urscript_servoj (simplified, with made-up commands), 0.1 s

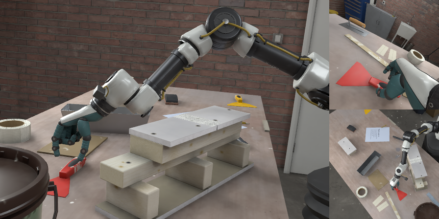R joints -46 140 82 73 -14 109, 647 -502 54, 21 14 -97, 71 -71 5, 32, tips 15 15 125, 15 79 126, 6 44 75, -10 40 66, -21 39 60. Torso joints 273. Camera 957 383 416, -54 -80 -24, -83 55 6
servoj([-0.8107, 2.4511, 1.4284, 1.2752, -0.2488, 1.9110])
rq_move(171)
set_thumb([0.015, 0.015, 0.125])
set_index([0.015, 0.079, 0.126])
set_middle([0.006, 0.044, 0.075])
set_ring([-0.010, 0.040, 0.066])
set_little([-0.021, 0.039, 0.060])
set_torso([0.273])

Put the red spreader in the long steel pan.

servoj([-0.8192, 2.4476, 1.4270, 1.2477, -0.2450, 1.9365])
set_ring([-0.010, 0.041, 0.067])
set_little([-0.021, 0.039, 0.059])
